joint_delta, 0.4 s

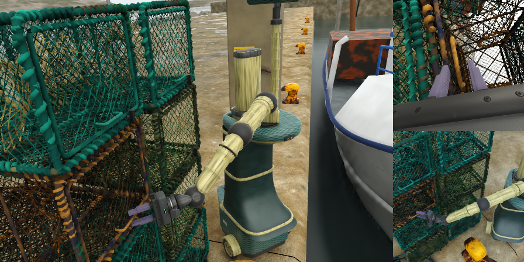R joints 49 86 -31 43 -102 35 60, 378 -792 815, -10 -99 -7, -6 -6 100, 34. Torso joints 567. Camera 1242 -910 1478, -84 37 -40, 43 90 -8

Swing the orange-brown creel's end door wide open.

R509510522486485512496500 T509
